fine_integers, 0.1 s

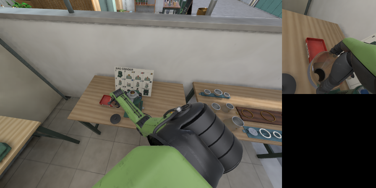R 606 -165 177, 0 0 -100, 100 -3 0, 96, tips 15 -9 124, 21 104 125, 4 101 125, -13 96 121. Base. Head -40 53. Camera 107 -48 893, 46 -38 -80, -64 -77 0
60632,-16484,17651,22494,21917,13,9591,1515,-859,12396,2127,10366,12494,378,10098,12506,-1292,9629,12125,0,0,0,-6991,9294

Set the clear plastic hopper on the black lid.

60870,-16172,13019,22368,21989,75,8091,1510,965,12692,2027,9279,12810,453,9402,12525,-1272,9409,12141,-1,0,-1,-6962,9295
